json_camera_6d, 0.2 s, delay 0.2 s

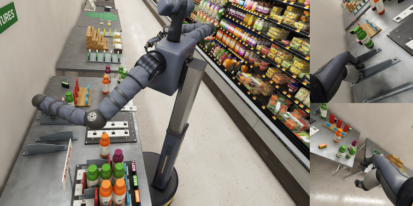R -35 -428 1602, -16 79 60, -99 -14 -7, 38, tips 15 20 124, 24 74 126, 6 73 125, -10 40 66, -22 39 60. L -591 84 1118, -17 80 58, 23 61 -76, 0, tips 15 -37 124, 24 -51 126, 6 -51 125, -10 -40 61, -21 -40 55. Base. Camera 921, 16 -79 -59
{"right": {"position": [-0.035, -0.428, 1.602], "rotation": [-0.034, 0.601, -0.798, -0.987, -0.144, -0.066], "gripper": 0.038, "thumb": [0.015, 0.020, 0.124], "index": [0.024, 0.074, 0.126], "middle": [0.006, 0.073, 0.125], "ring": [-0.010, 0.040, 0.066], "little": [-0.022, 0.039, 0.060]}, "left": {"position": [-0.591, 0.084, 1.118], "rotation": [0.959, -0.006, 0.282, 0.228, 0.606, -0.762], "gripper": 0.000, "thumb": [0.015, -0.037, 0.124], "index": [0.024, -0.051, 0.126], "middle": [0.006, -0.051, 0.125], "ring": [-0.010, -0.040, 0.061], "little": [-0.021, -0.040, 0.055]}, "base": [0.000, 0.000, 0.000]}

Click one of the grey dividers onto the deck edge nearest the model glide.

{"right": {"position": [-0.034, -0.428, 1.601], "rotation": [-0.035, 0.602, -0.798, -0.987, -0.145, -0.067], "gripper": 0.038, "thumb": [0.015, 0.020, 0.124], "index": [0.024, 0.074, 0.126], "middle": [0.006, 0.074, 0.126], "ring": [-0.010, 0.040, 0.066], "little": [-0.021, 0.039, 0.060]}, "left": {"position": [-0.490, 0.073, 1.090], "rotation": [0.967, 0.006, 0.255, 0.199, 0.609, -0.768], "gripper": 0.000, "thumb": [0.017, -0.054, 0.117], "index": [0.021, -0.042, 0.122], "middle": [0.005, -0.043, 0.121], "ring": [-0.010, -0.041, 0.058], "little": [-0.021, -0.041, 0.053]}, "base": [0.000, 0.000, 0.000]}
